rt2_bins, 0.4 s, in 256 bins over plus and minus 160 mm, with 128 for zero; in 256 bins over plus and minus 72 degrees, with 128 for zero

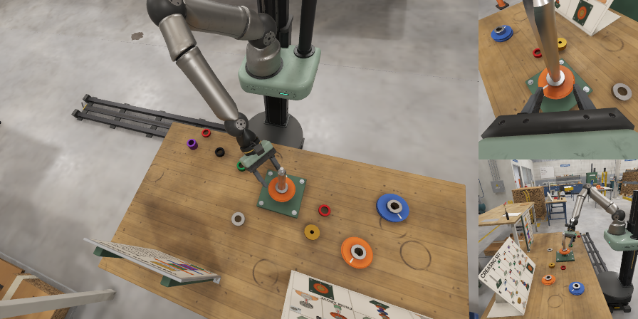R 531 176 875, 37 59 -71, 85 -53 0, 60. Base. Camera 801 280 1632, -36 -28 -89, -33 93 -16

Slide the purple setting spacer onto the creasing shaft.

0 112 64 127 128 128 103 108 128 128 128
